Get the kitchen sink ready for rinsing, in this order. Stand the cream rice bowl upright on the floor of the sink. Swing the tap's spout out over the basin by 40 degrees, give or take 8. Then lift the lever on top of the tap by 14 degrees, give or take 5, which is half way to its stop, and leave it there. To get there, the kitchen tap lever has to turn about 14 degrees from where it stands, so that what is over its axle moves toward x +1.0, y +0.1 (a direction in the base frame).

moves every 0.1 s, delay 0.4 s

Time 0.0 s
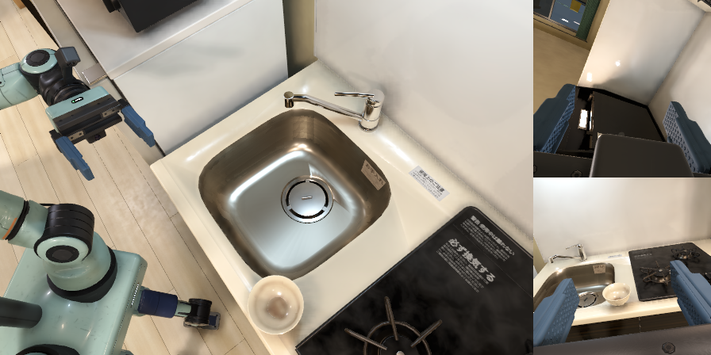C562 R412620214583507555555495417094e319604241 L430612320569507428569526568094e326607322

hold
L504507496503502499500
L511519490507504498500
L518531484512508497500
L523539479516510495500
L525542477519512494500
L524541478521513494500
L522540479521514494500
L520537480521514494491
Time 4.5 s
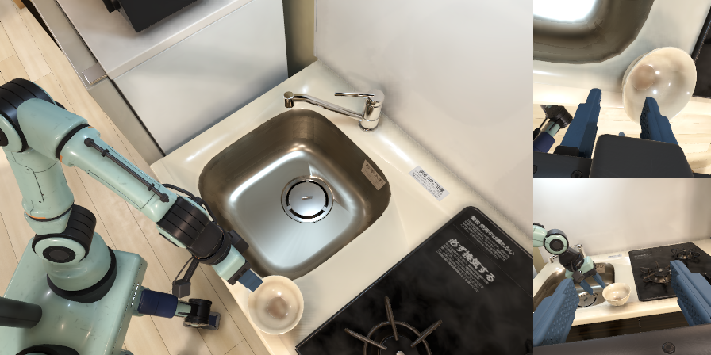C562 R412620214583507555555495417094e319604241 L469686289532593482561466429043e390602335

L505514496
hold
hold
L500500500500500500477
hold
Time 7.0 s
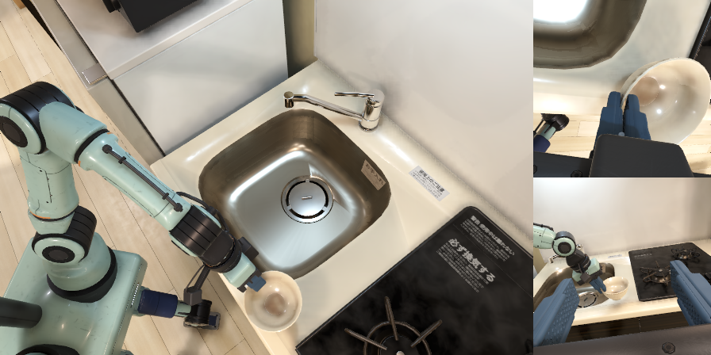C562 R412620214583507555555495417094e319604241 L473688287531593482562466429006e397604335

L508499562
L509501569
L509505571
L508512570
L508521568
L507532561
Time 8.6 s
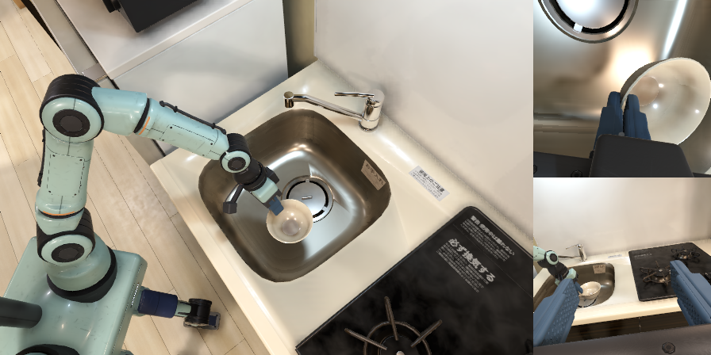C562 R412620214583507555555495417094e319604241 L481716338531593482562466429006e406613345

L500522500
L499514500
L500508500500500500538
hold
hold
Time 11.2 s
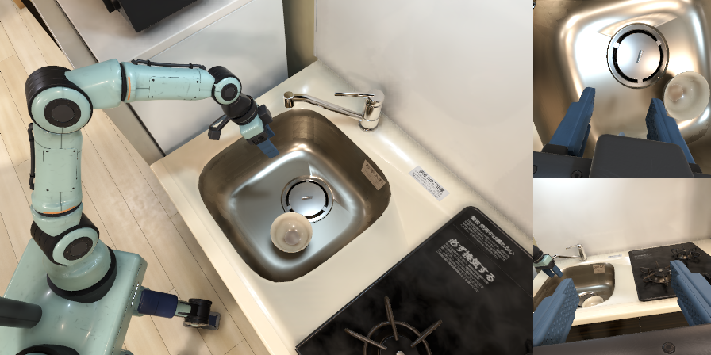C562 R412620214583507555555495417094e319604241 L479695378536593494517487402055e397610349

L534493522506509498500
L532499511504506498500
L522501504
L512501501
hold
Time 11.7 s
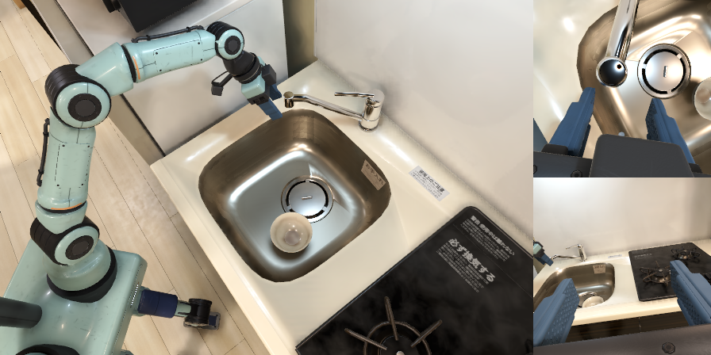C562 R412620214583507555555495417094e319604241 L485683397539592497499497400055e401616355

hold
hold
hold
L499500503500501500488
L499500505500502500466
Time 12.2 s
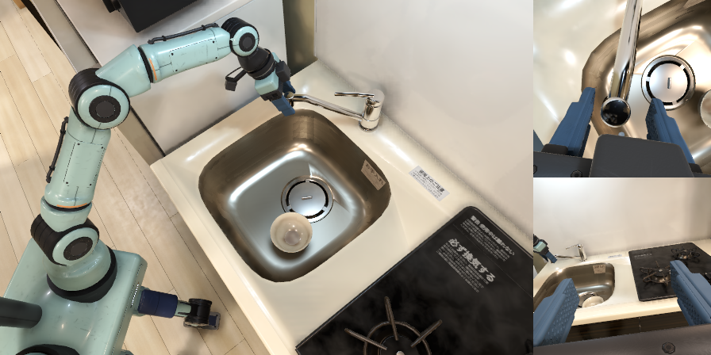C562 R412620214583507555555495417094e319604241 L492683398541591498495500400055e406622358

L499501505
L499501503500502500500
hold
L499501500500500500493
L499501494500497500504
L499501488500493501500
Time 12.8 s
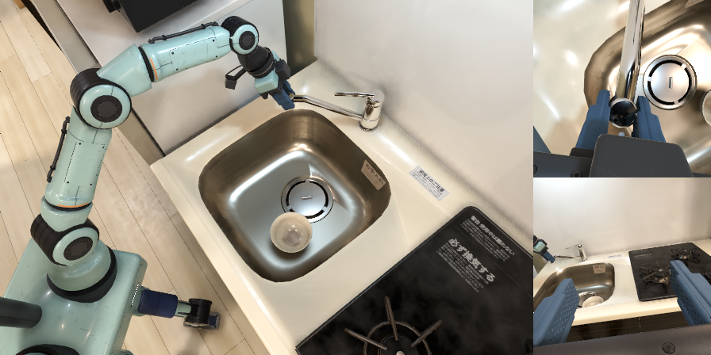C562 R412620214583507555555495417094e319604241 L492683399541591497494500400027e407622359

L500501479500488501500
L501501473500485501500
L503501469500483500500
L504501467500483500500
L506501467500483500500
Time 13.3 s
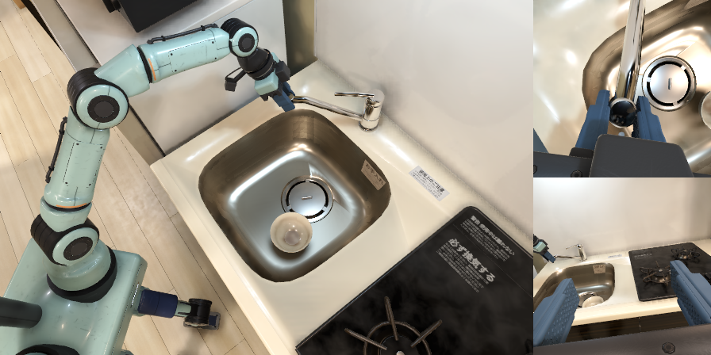C562 R412620214583507555555495417094e319604241 L492683398541591499497500400027e406621358

L508501467500483500500
L510501467500483500500
L512501468500482500500
L514501468499482501500
L515501469499482501500
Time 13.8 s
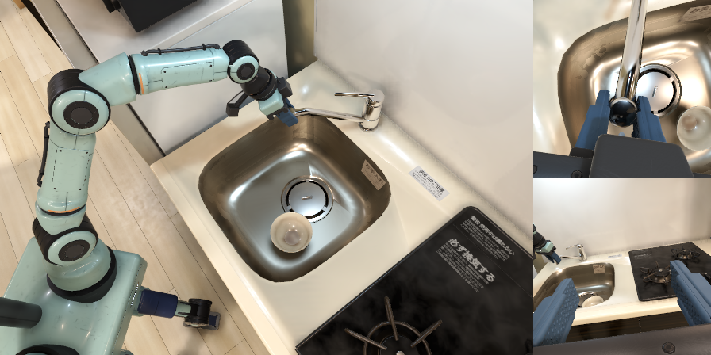C562 R412620214583507555555495417094e319604242 L493683386540591509521500402027e403614350

L516501471500483500500
L517501473500484500500
L515501478500486500500
L513501483500489500500
L509501489
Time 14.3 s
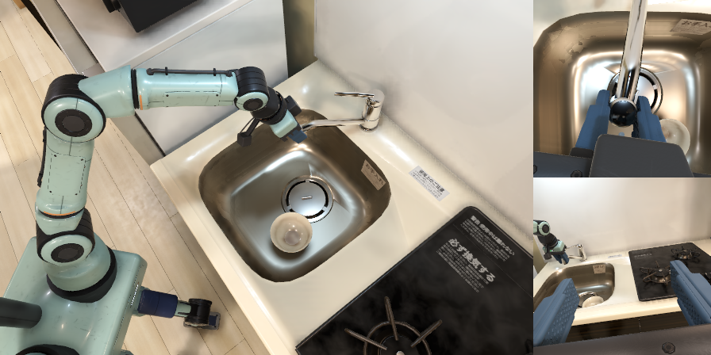C562 R412620214583507555555495417094e319604241 L497683373536591518545500411027e405612345

L505501494500497500529
L503501498
hold
hold
hold
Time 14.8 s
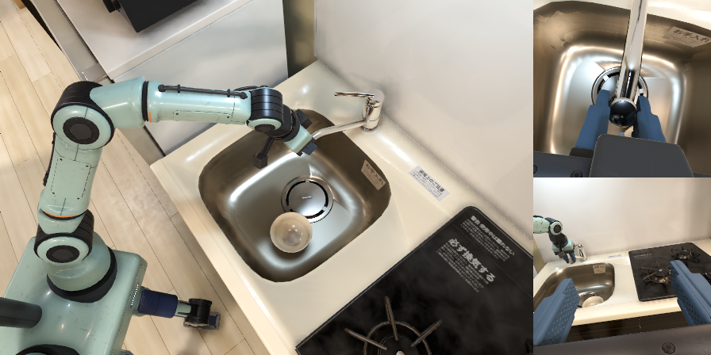C562 R412620214583507555555495417094e319604241 L501683366533591525559500420032e409614342

hold
L501485501500503498500
L502471504501506496497
L506463513502511492500
L509467522503516490497
L512478531504519487500
L514487536504520486497
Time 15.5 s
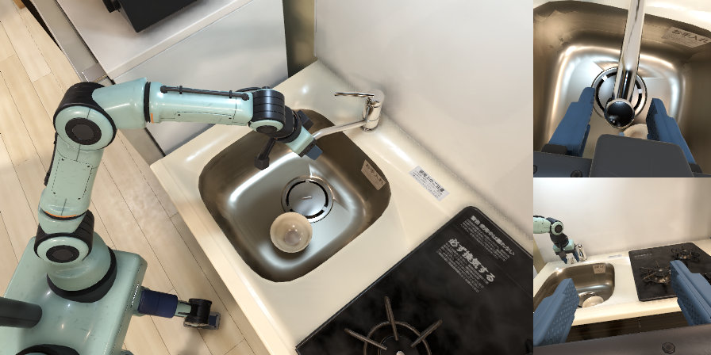C562 R412620214583507555555495417094e319604241 L502683365533591524559500419056e410614342

L514493539505521485500
L514494540505521485497e495509521
L514495541505521485500
L514495541505521485497
L515496541505520485500
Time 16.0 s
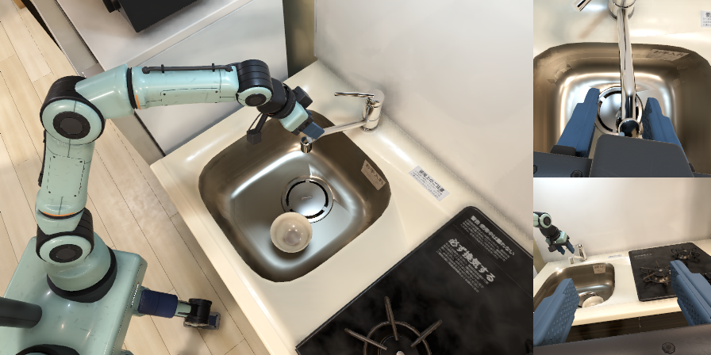C562 R412620214583507555555495417094e319604241 L506672373549585519541496409047e405612344

L516498538505520485500
L521506532505518487500
L527514524504515489500
L529520514503510492500
L526521506502506495500
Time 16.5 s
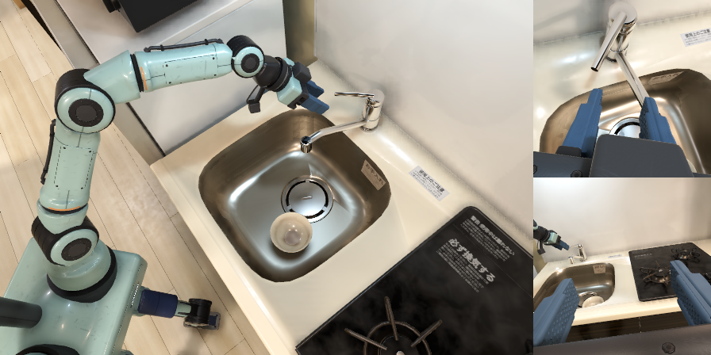C562 R412620214583507555555495417094e319604241 L512670389568573506513496401041e404617354

L518515501
hold
hold
hold
hold
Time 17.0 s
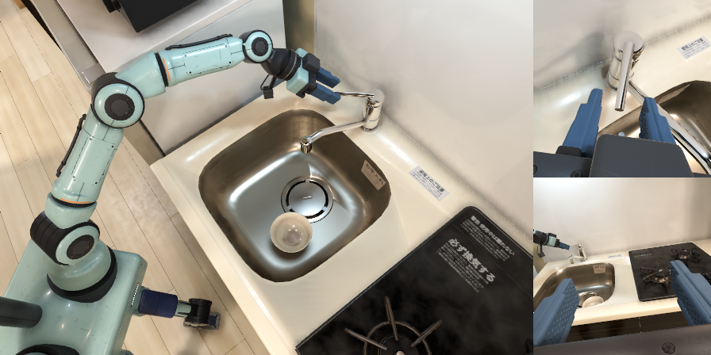C562 R412620214583507555555495417094e319604241 L522675397578563495494499400041e410631364

L500500500500500500468
hold
hold
hold
hold
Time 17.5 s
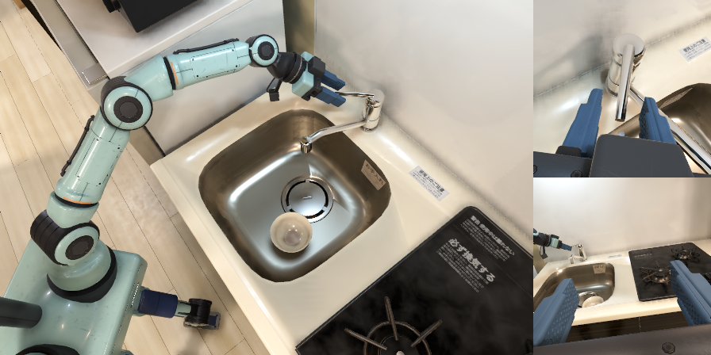C562 R412620214583507555555495417094e319604241 L524677397578562495493500400041e412634365

L501496500500500501497
L502492500500500502500
L504488500500500504500
L506484500500500504500
L506485500500499504500
L506486500
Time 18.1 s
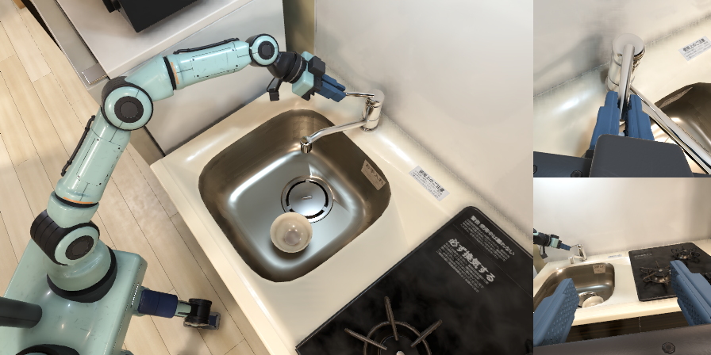C562 R412620214583507555555495417094e319604241 L524677397578562494493500400011e412634365

L505491500
L503494500500499500500
L502497500
hold
hold
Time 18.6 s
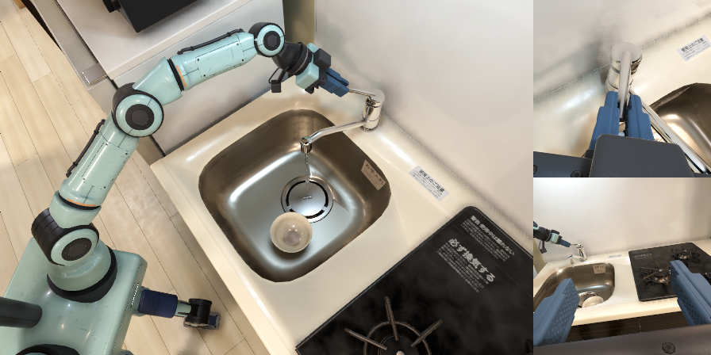C562 R412620214583507555555495417094e319604241 L526672397574567494492500400011e417637363

hold
hold
hold
hold
hold
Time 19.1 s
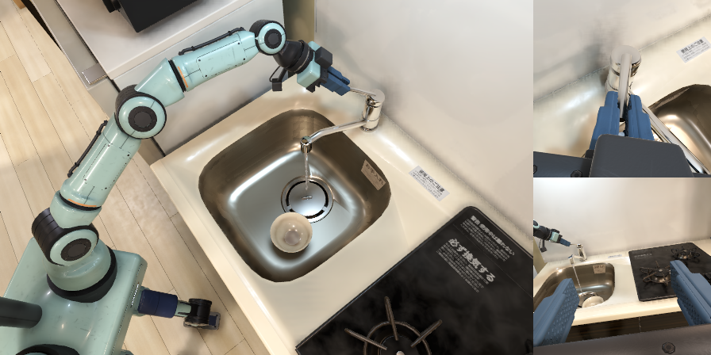C562 R412620214583507555555495417094e319604241 L526671397574567495493500400011e418638362

hold
hold
hold
hold
L501499500500500500529
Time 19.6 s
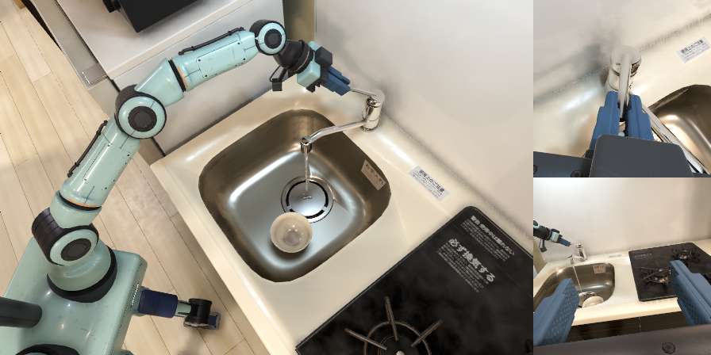C562 R412620214583507555555495417094e319604241 L526671397574567495493500400011e418637362

hold
hold
hold
L497499501500500500510
L490491501
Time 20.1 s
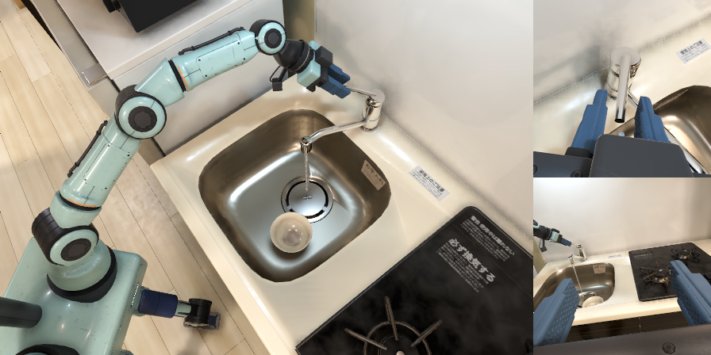C562 R412620214583507555555495417094e319604241 L526670397574567495493500400040e419637362

L480483500500500500513
L469476497
L461473493500500500513
L455474485
L452477478500500500512
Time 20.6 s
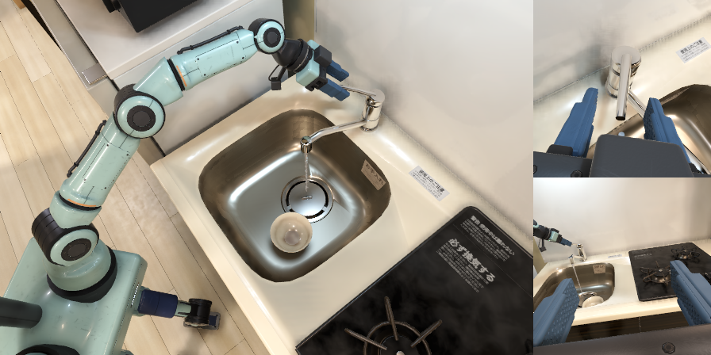C562 R412620214583507555555495417094e319604241 L525669397574567495493500400062e418637362

L451480473
L453484473500500501506
L460487476
L470491481
L482495489
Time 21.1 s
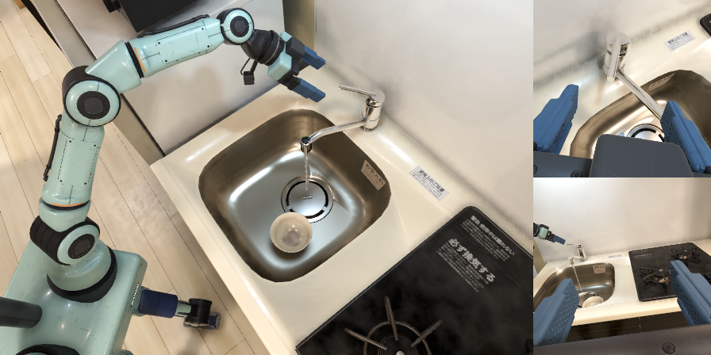C562 R412620214583507555555495417094e319604241 L509659393574567495493500400088e403620359

L491498495
hold
hold
hold
hold
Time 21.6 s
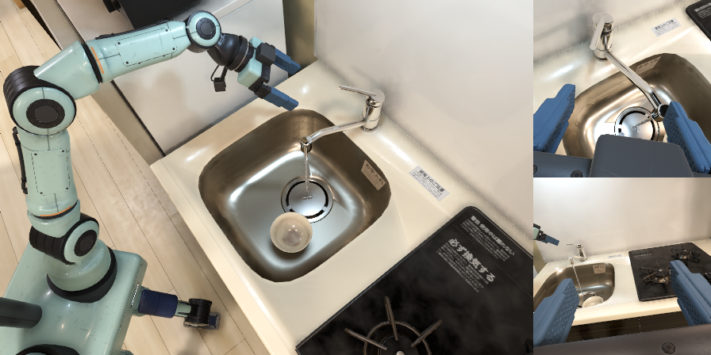C562 R412620214583507555555495417094e319604241 L496655386574567495493500400094e392607346

hold
hold
hold
hold
hold
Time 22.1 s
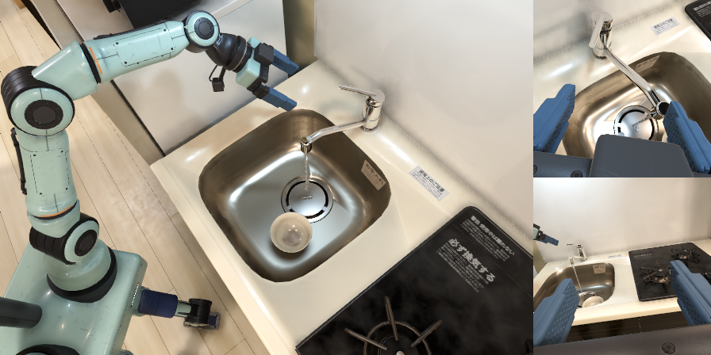C562 R412620214583507555555495417094e319604241 L495655386574567495493500400094e392606345

hold
hold
hold
hold
hold
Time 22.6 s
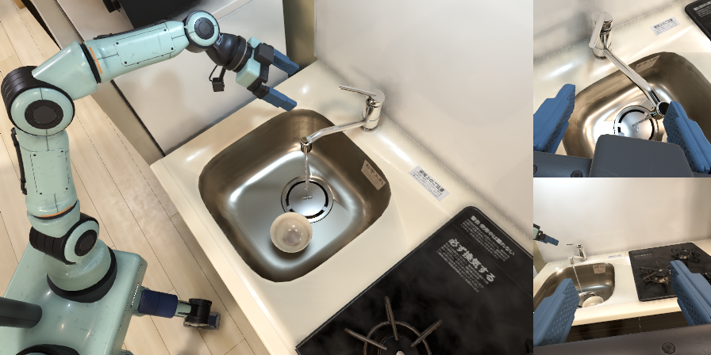C562 R412620214583507555555495417094e319604241 L495655386574567495493500400094e392606345

hold
hold
hold
hold
hold
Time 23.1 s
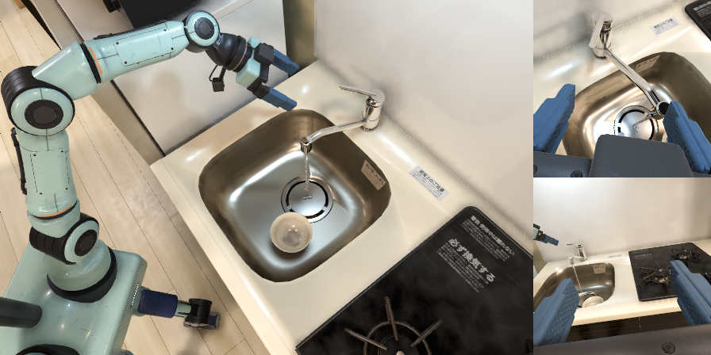C562 R412620214583507555555495417094e319604241 L495655386574567495493500400094e392606345

hold
hold
hold
hold
hold
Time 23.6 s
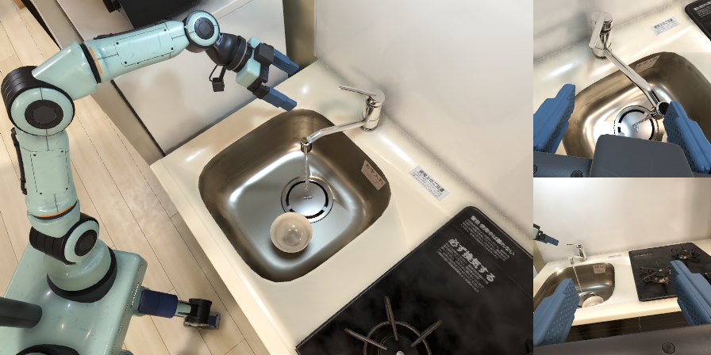C562 R412620214583507555555495417094e319604241 L495655386574567495493500400094e392606345

hold
hold
hold
hold
hold
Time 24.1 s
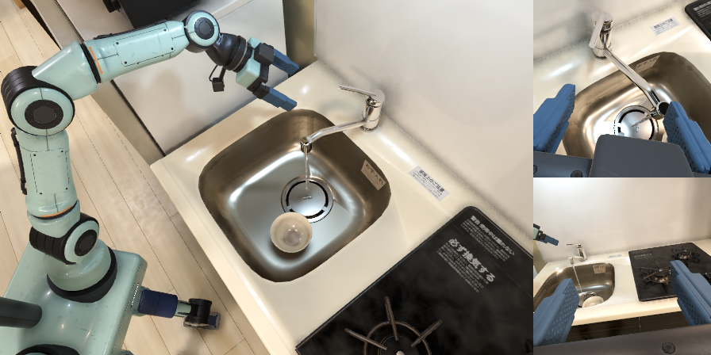C562 R412620214583507555555495417094e319604241 L495655386574567495493500400094e392606345

hold
hold
hold
hold
hold
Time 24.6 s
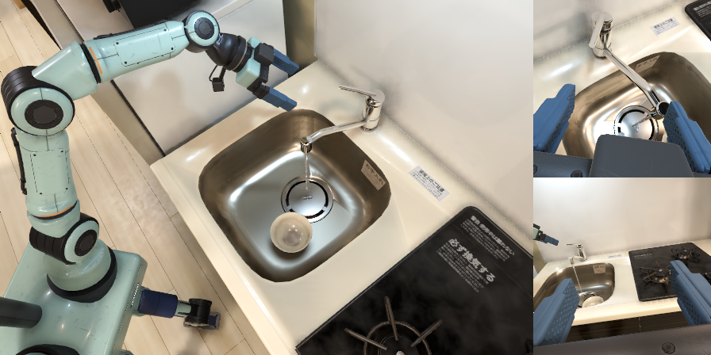C562 R412620214583507555555495417094e319604241 L495655386574567495493500400094e392606345

hold
hold
hold
hold
hold
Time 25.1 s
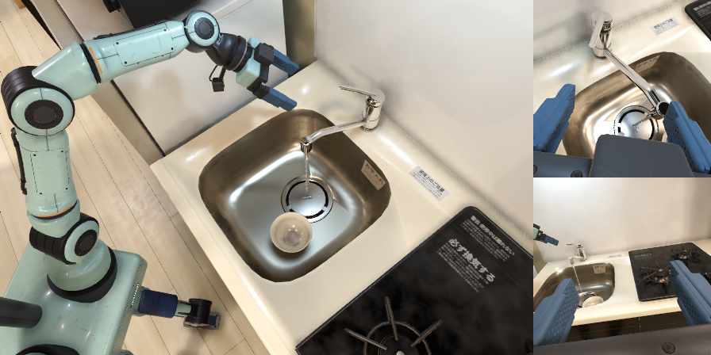C562 R412620214583507555555495417094e319604241 L495655386574567495493500400094e392606345

done
